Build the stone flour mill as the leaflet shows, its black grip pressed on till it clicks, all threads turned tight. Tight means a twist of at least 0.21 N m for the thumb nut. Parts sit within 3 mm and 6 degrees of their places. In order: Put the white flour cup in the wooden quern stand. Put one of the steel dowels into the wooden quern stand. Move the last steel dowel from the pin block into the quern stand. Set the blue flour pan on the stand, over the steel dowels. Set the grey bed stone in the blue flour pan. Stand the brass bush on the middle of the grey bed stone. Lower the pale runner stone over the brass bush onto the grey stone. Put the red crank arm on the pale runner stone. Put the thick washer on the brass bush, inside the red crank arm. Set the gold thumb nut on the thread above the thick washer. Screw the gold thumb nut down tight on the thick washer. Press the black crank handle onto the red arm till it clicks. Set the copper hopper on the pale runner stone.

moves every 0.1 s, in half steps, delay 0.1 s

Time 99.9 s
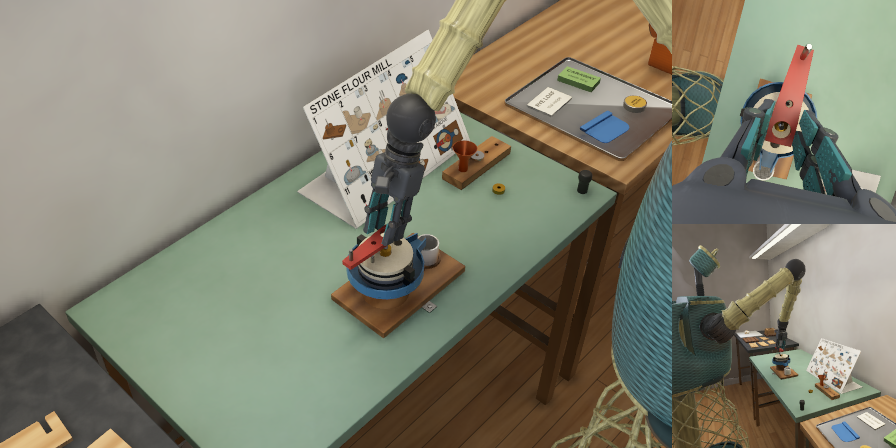C543 R512771535479596479429500571035e594631596

hold
hold
hold
R500504500
R500508500
R500510500
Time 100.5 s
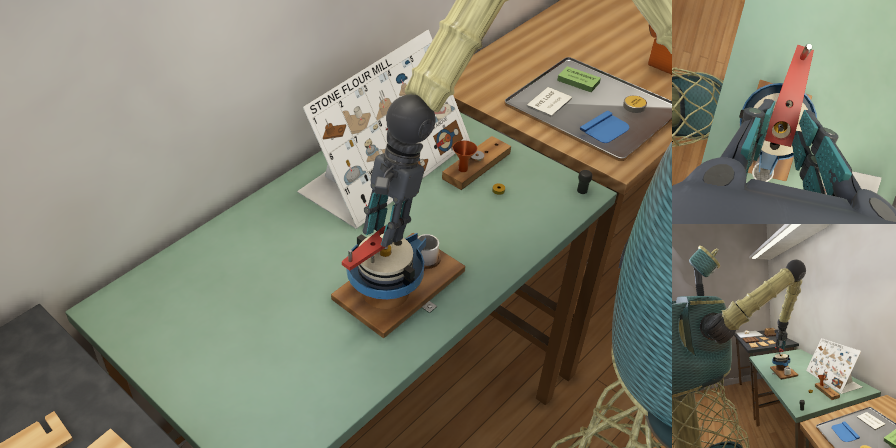C543 R512772535479596479429500571035e593632596

R500510500
R500510500
R499510501500502500500
R499510501
R500508500
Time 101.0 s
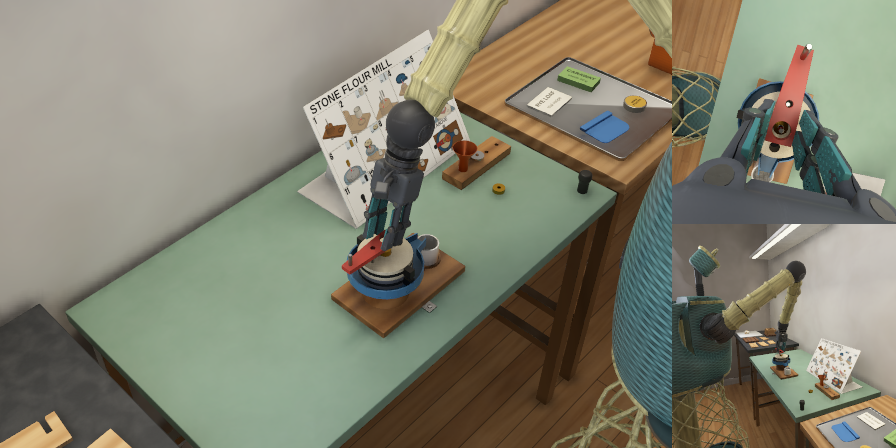C543 R511775535479596480430500571035e591633595

R500508500
R501510501
R500510500e494502497
R500510500e493502496
R500510500e493502496
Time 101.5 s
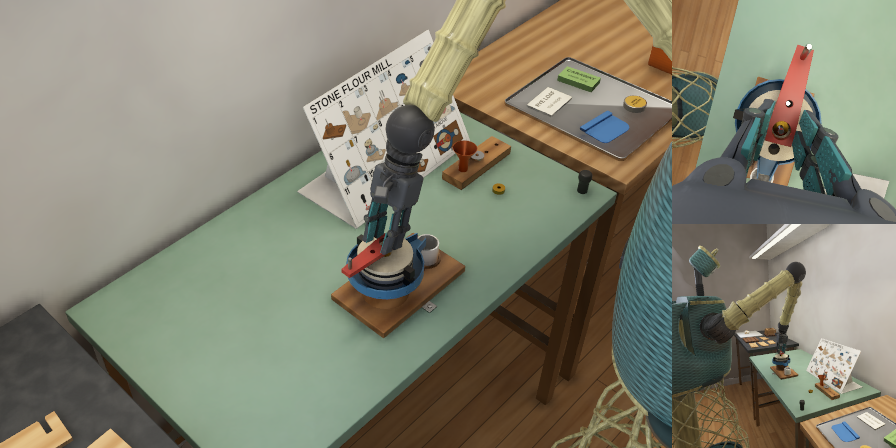C543 R511778536479596480430500571035e590634594

R501510499e494504497
R501510499e493504496
R500500500
hold
hold
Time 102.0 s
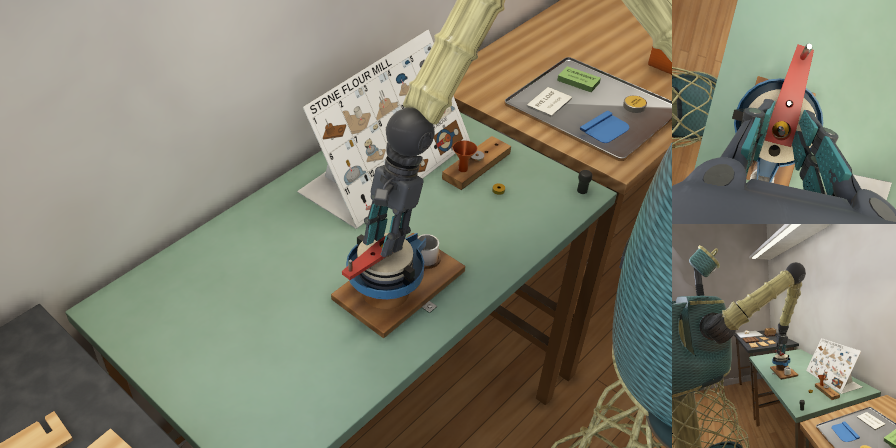C543 R511779536479596480430500571035e589634594

hold
hold
hold
R500496497
R501494496
hold
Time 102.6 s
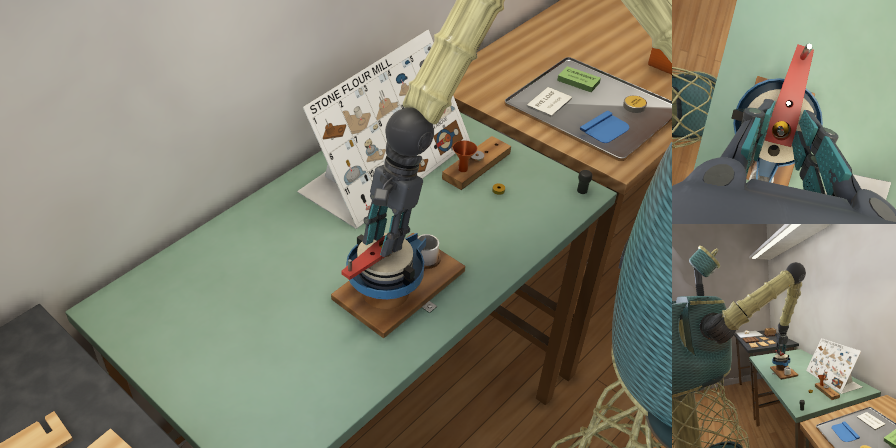C543 R511779536479596480430500571035e589634594

hold
hold
R500500500
R500504500
R500508500
R500510500
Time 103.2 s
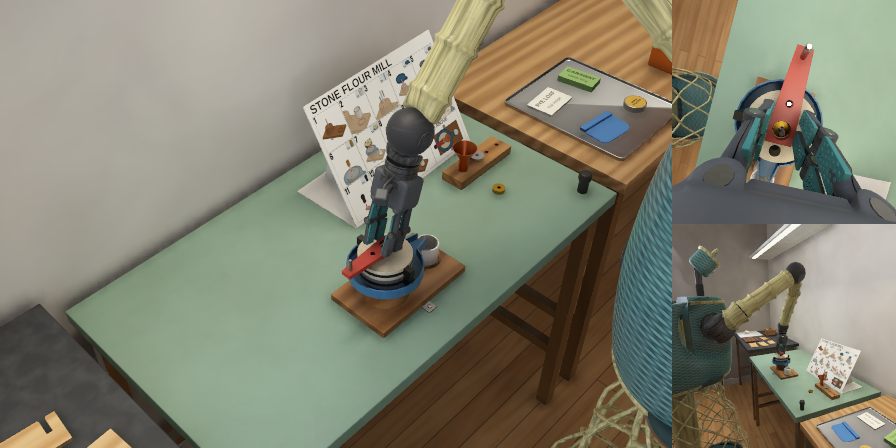C543 R512779535479596480430500571035e589634594

R500510500
R500510500
R500510500
R500510500
R500508500
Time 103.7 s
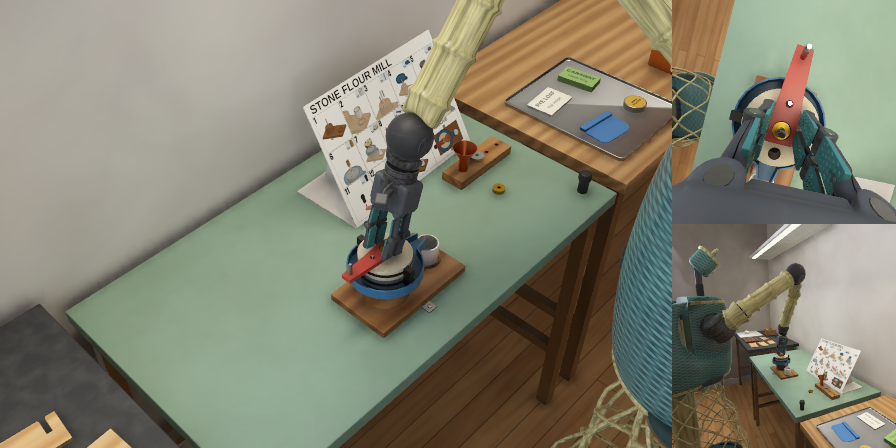C543 R512782536479596480430500571035e587635594

R500500500
hold
hold
hold
hold
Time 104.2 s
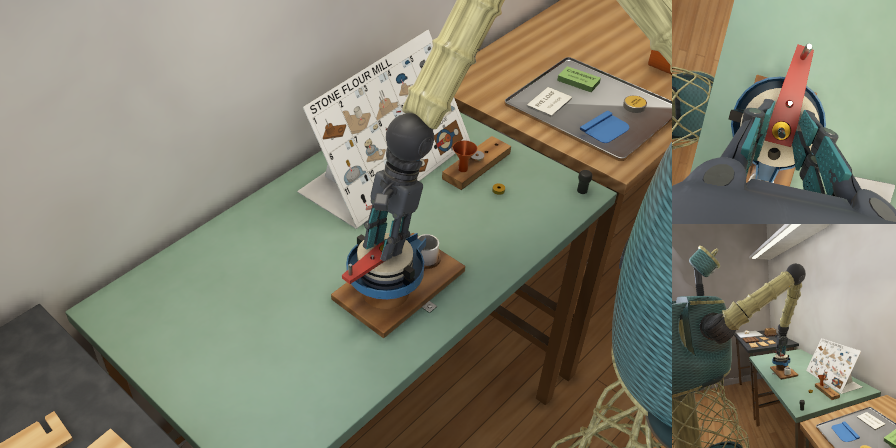C543 R512782536479596480430500571035e587635594

hold
R500500497500500500517
hold
hold
hold
hold
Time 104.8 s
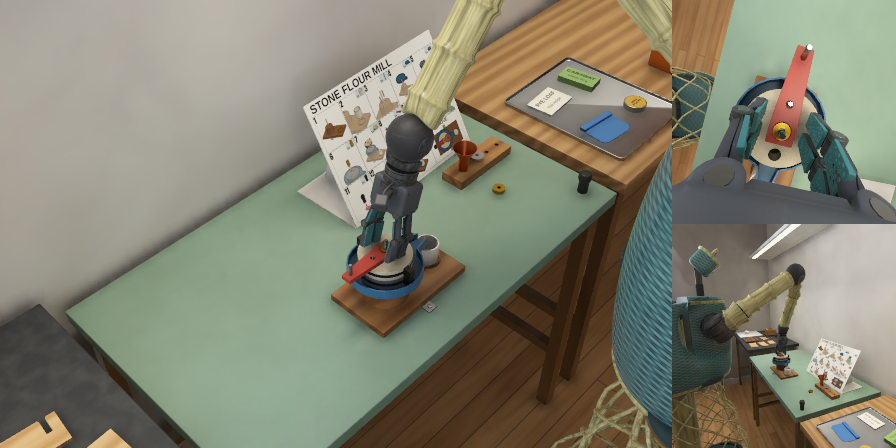C543 R512782535479596480430500571052e587635593

hold
R503484503
R509468508501504499500
R516454521506522497500
R521444533513542495500
R526438546515556495500e523388393
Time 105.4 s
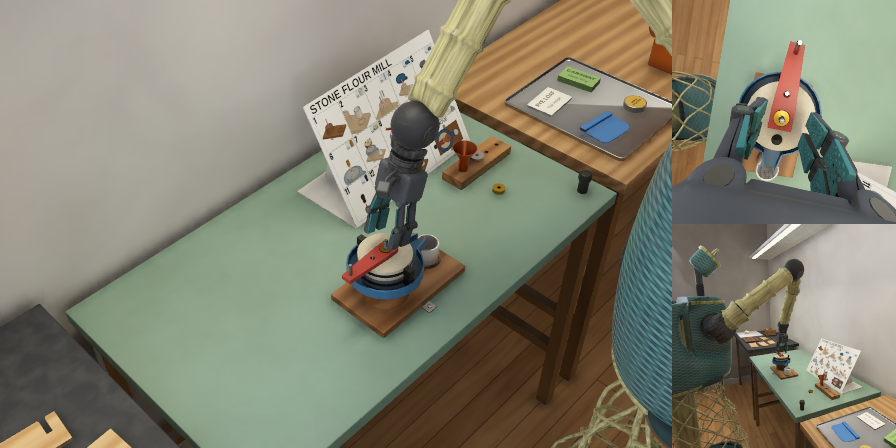C543 R515771541478597490447497585052e593624587

R532440554514562497500e527392383
R536446567511566500500
R539454575509566505500
R544470579506566508500
R545486581502566510500
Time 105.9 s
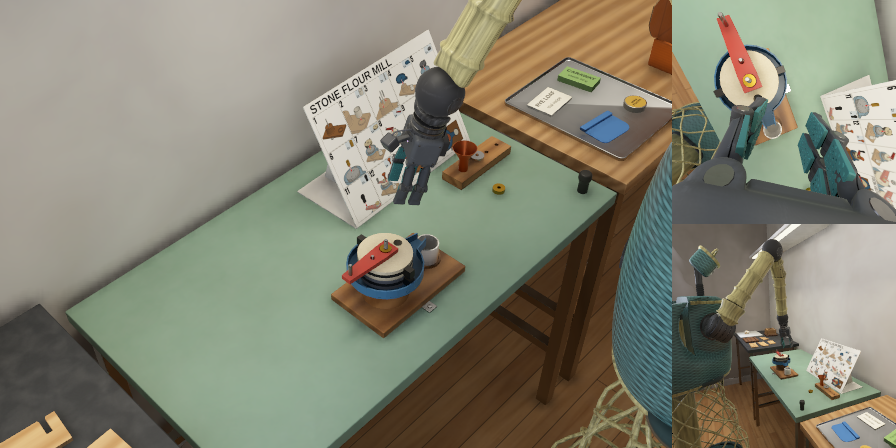C543 R526759561475596510506491599052e600600558

R545502583496566510500
R547512585493564510500
R548522586489564512500
R545526581486564512500
R547530576485564510500
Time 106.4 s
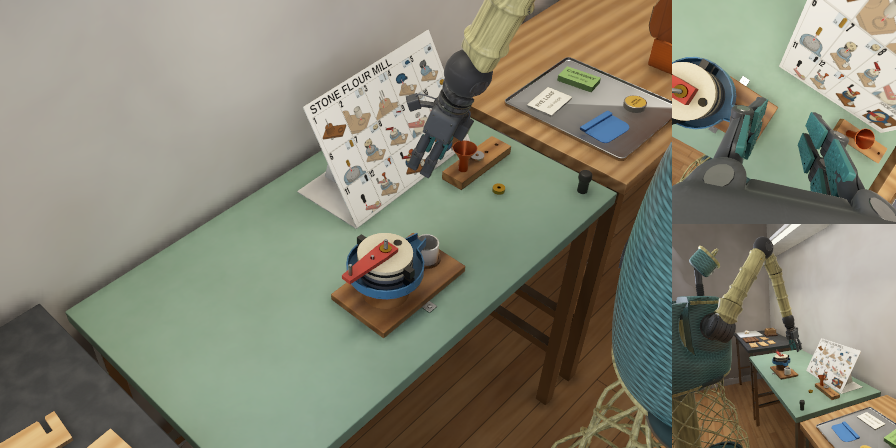C543 R538763581473595516558503582052e598599550

R547534576483562509497
R545536578483562509500
R544536576483562509500
R544534573482562508500
R544534573482562505500
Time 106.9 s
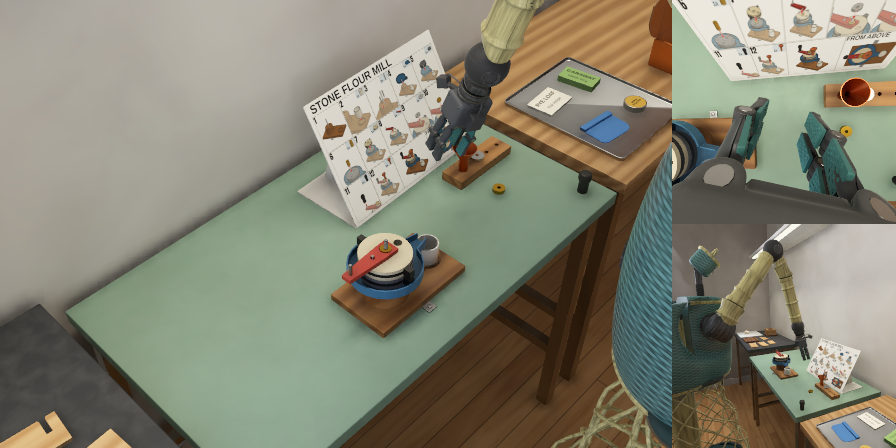C543 R551774604474596515594521527049e601605570

R545536575480562501500
R544536573479562499500e559538601
R543536571479562496500
R543534571480560492500e563546591
R542532569481560488500e557548583
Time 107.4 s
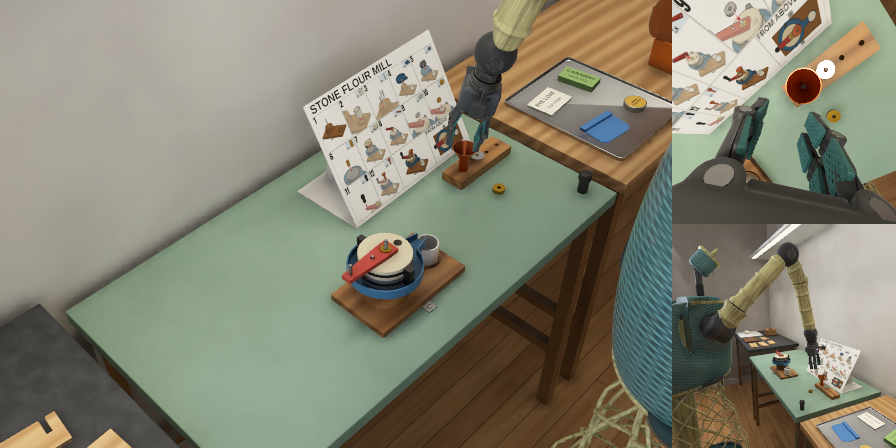C543 R562783623483598508594518472049e617616597

R541532568484558485500e548550572
R536530561487552485500e532546554
R530524550490544485500e520540540
R521516533495532487500e511528527
R512510519498520493500e505518515
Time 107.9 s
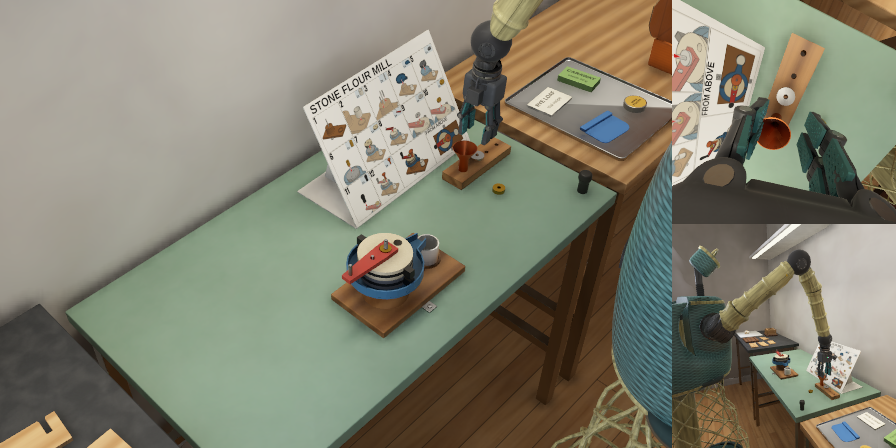C543 R571790638498600500573501432049e626628611

R506502508500510497500e500506506
R501500501e499502501
hold
hold
hold
hold
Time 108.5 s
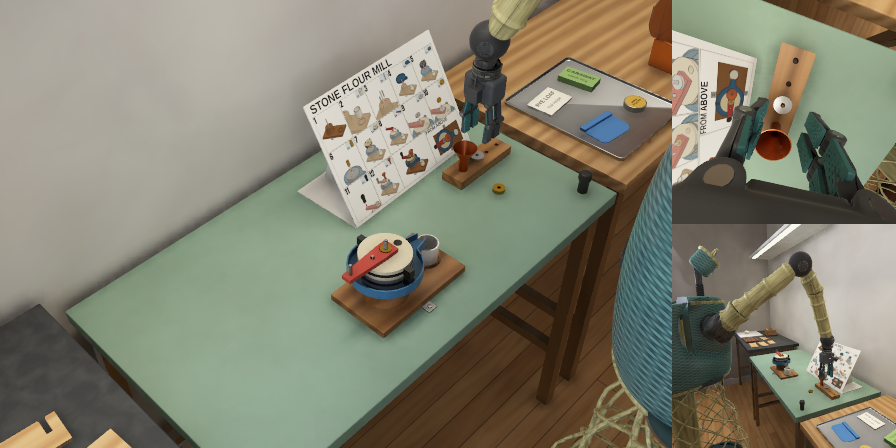C543 R572791639500600500570500429049e627629612

hold
R500498497
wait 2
R499522504
R497546509
R497564506
R499568501501498499500
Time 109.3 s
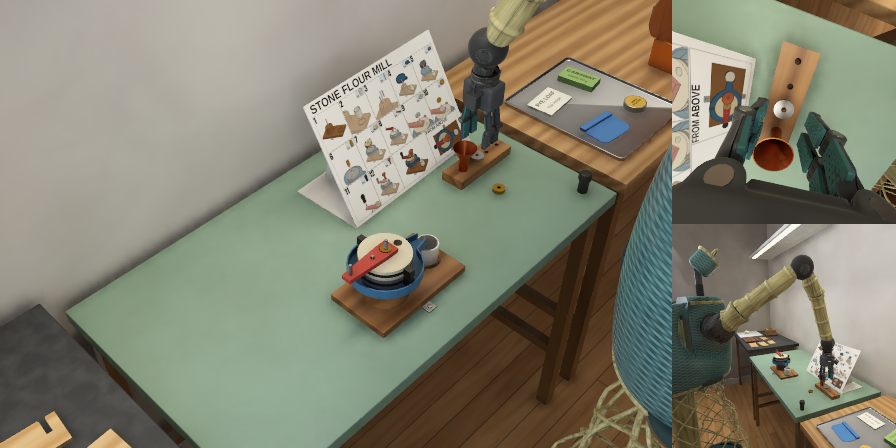C543 R572800640500600500570500429049e622635615

R501554499
R499534499500500500500
R500516497
hold
hold
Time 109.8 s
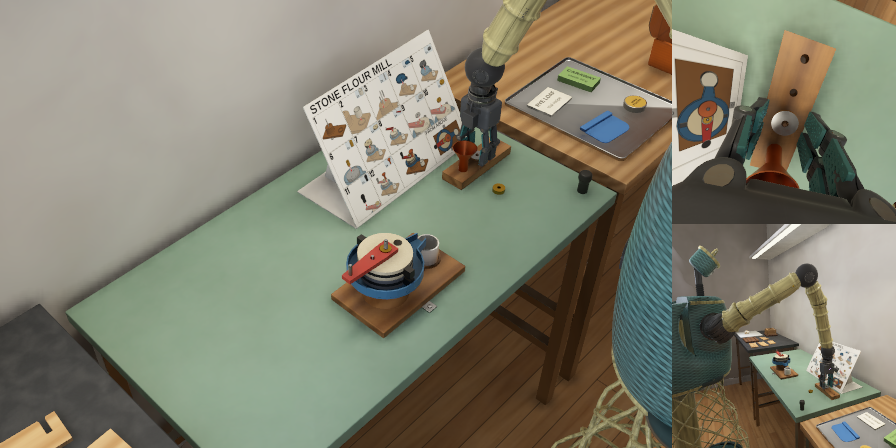C543 R572809641500600500571500429049e617642617

R499498499500500500473
hold
hold
hold
hold
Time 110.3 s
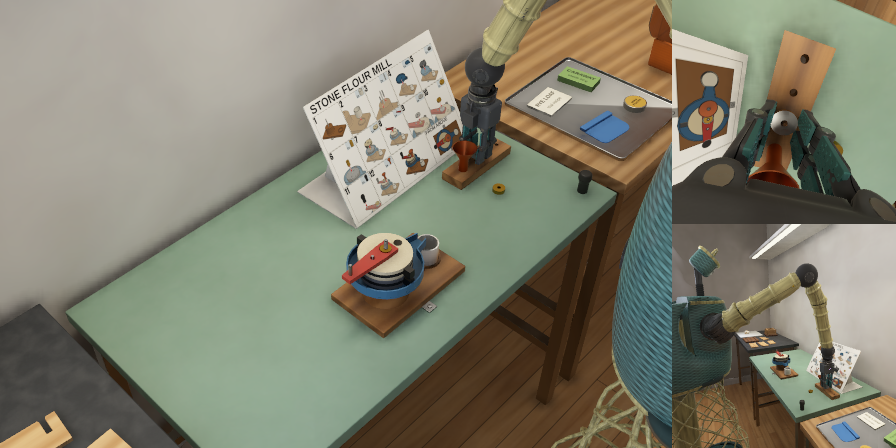C543 R572808640500600500571499429031e618642617

hold
R501488499
R501476499
R500462500
R504452501
R506438505
